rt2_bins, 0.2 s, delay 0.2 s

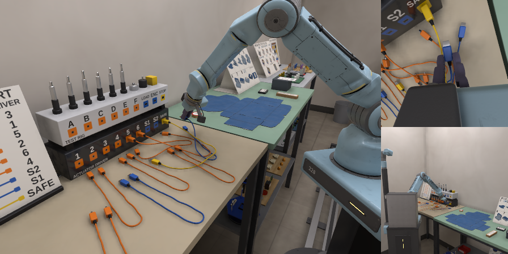R 549 -385 955, 25 -44 -86, -88 -48 0, 15. Base. Camera 733 525 1325, -20 -89 -41, -98 22 1

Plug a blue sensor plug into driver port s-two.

0 153 129 118 128 128 152 255 128 128 128
